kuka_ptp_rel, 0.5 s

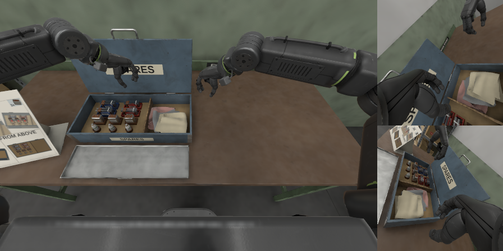R joints 97 42 -96 105 84 -51 17, 531 -64 255, 0 0 -100, 65 76 0, 31, tips 13 17 104, 20 61 106, 5 61 105, -8 34 55, -18 33 50. L joints 109 59 -106 104 93 -51 10, 551 216 284, 0 0 -100, -82 58 0, 31, tips 13 -18 105, 20 -61 105, 5 -61 105, -8 -33 55, -18 -33 50. Torso joints 758. Base. Head 0 55. Camera 126 1 617, 57 0 -82, 0 -100 0

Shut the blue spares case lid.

R: PTP_REL {A1 -0.91, A2 0.13, A3 -0.66, A4 0.16, A5 -1.16, A6 1.02, A7 0.28}
L: PTP_REL {A1 -0.73, A2 0.17, A3 -0.72, A4 0.31, A5 -0.87, A6 1.20, A7 0.25}
L: GRIP(30.6)
SET_torso({t1 33.7})
